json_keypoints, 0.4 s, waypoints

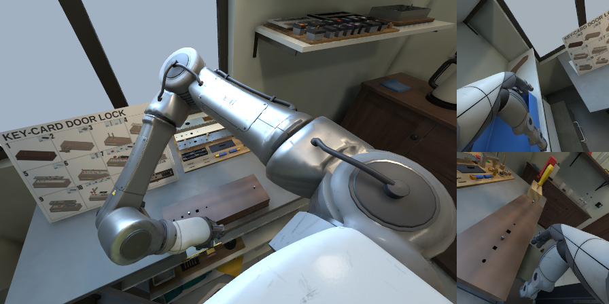R 302 -93 45, 0 0 -100, -28 -96 0, 95, tips 10 -4 133, 26 108 136, 7 108 136, -11 44 70. L 405 514 386, 0 0 -100, -100 0 0, 104, tips 9 10 133, 25 -112 135, 7 -113 135, -11 -113 131. Base. Head -39 46. Camera 116 -48 581, 54 -44 -72, -63 -78 0
{"right": {"points": [302.4, -92.3, 165.1, 318.3, -37.3, 44.9, 285.7, -147.7, 45.2], "thumb": [9.8, -3.6, 133.4], "index": [25.9, 107.7, 135.5], "middle": [7.1, 107.8, 135.6], "ring": [-10.5, 43.9, 69.9]}, "left": {"points": [405.5, 514.3, 506.2, 343.4, 514.1, 386.3, 467.1, 514.1, 386.0], "thumb": [8.8, 9.9, 133.1], "index": [24.9, -112.5, 134.8], "middle": [6.5, -112.6, 135.3], "ring": [-11.4, -113.3, 131.3]}, "base": [0.0, 0.0, 0.000], "head": [-0.678, 0.800]}

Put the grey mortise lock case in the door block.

{"right": {"points": [302.8, -92.2, 176.5, 318.2, -38.9, 56.4, 286.6, -146.0, 56.7], "thumb": [9.8, -3.3, 133.4], "index": [25.9, 104.3, 135.5], "middle": [7.1, 105.2, 135.6], "ring": [-10.5, 43.4, 71.2]}, "left": {"points": [405.3, 514.2, 506.2, 343.3, 514.1, 386.3, 467.0, 514.1, 386.2]}, "base": [0.0, 0.3, 0.000]}
